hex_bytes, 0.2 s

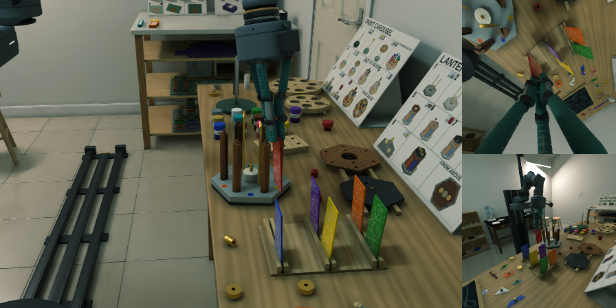R 82 336 784, 13 96 -24, 98 -9 17, 7. Base. Camera 1360, 0 43 90, 100 0 0

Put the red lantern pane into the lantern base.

91189C62C7AE81F76AFFF800800800
